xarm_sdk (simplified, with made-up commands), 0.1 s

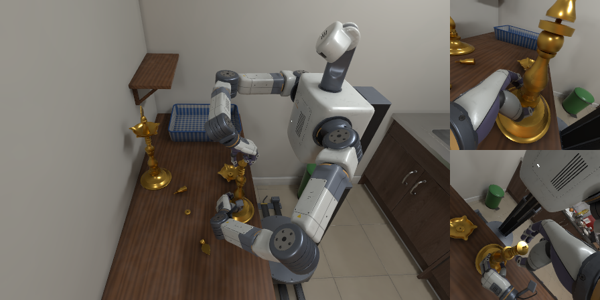R 350 108 1099, -1 0 -100, -95 -31 1, 40, tips 15 19 124, 24 74 125, 7 75 126, -10 41 66, -22 39 59. L 355 109 851, -63 -44 -64, -50 86 -10, 40, tips 14 -20 124, 23 -78 126, 7 -72 125, -9 -40 58, -21 -40 53. Base. Camera 476 770 1721, -6 -76 -64, -100 5 4
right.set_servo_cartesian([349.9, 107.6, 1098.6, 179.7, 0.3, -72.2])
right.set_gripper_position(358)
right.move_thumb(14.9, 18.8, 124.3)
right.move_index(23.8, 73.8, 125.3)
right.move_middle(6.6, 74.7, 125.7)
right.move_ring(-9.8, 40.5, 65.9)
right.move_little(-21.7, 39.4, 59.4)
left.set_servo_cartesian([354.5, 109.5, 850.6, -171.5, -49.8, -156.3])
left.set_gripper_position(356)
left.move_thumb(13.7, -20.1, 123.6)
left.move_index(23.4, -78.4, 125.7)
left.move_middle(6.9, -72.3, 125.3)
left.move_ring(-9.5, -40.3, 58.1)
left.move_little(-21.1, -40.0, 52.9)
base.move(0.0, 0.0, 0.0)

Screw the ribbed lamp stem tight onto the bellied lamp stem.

right.set_servo_cartesian([350.0, 107.5, 1098.6, 180.0, -0.1, -59.7])
right.set_gripper_position(360)
right.move_thumb(14.3, 19.0, 124.5)
right.move_index(23.8, 73.6, 125.2)
right.move_middle(6.6, 75.4, 125.8)
right.move_ring(-9.8, 40.5, 66.0)
right.move_little(-21.6, 39.4, 59.4)
left.set_servo_cartesian([354.4, 109.9, 850.5, -172.3, -49.8, -155.7])
left.set_gripper_position(224)
left.move_thumb(18.8, -50.5, 114.6)
left.move_index(21.6, -58.5, 122.1)
left.move_middle(5.6, -54.5, 119.0)
left.move_ring(-9.5, -41.2, 56.6)
left.move_little(-20.8, -40.1, 52.1)
base.move(0.0, 0.1, 0.0)
